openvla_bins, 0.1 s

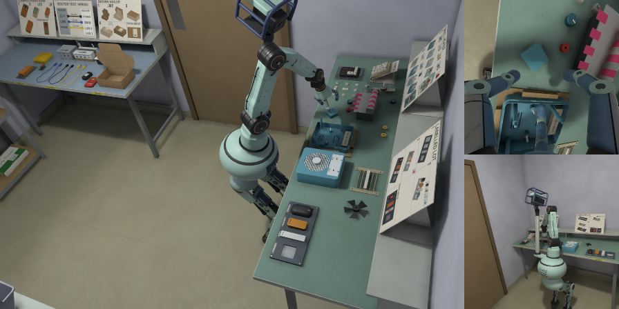R 539 -279 2179, 49 50 72, 73 21 -65, 77, tips 0 -47 146, 40 23 147, -40 23 147. Base. Camera 1569, -18 -68 -71

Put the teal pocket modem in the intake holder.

132 127 138 127 128 127 139 128 128 128 128 128 128 128 128 128 128 128 128
